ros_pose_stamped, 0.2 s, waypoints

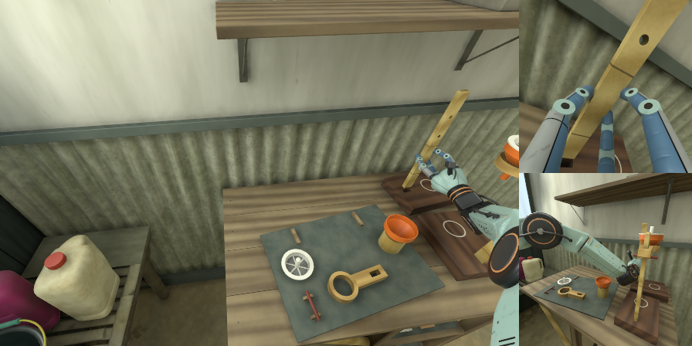R 829 -151 211, 93 36 2, 36 -93 -1, 39, tips 0 -27 155, 23 16 154, -22 16 154. Base. Head 16 43. Camera 52 233 738, 70 20 -68, 28 -96 0
pose: {position: {x: 0.8291, y: -0.1509, z: 0.2115}, orientation: {x: -0.690, y: -0.125, z: -0.700, w: 0.136}}
gripper: {position: 0.0389}
thumb: {thumb_x: 0.0000, thumb_y: -0.0272, thumb_z: 0.1550}
index: {index_x: 0.0231, index_y: 0.0159, index_z: 0.1539}
middle: {middle_x: -0.0217, middle_y: 0.0161, middle_z: 0.1537}
base: {forward: 0.0000, left: 0.0000, turn_left: 0.000}
head: {pan: 0.282, tilt: 0.749}

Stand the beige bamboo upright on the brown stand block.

pose: {position: {x: 0.8251, y: -0.1585, z: 0.2046}, orientation: {x: -0.697, y: -0.131, z: -0.692, w: 0.136}}
gripper: {position: 0.0253}
thumb: {thumb_x: 0.0000, thumb_y: -0.0073, thumb_z: 0.1491}
index: {index_x: 0.0159, index_y: 0.0037, index_z: 0.1505}
middle: {middle_x: -0.0155, middle_y: 0.0036, middle_z: 0.1505}
base: {forward: 0.0000, left: 0.0003, turn_left: 0.000}
head: {pan: 0.281, tilt: 0.752}
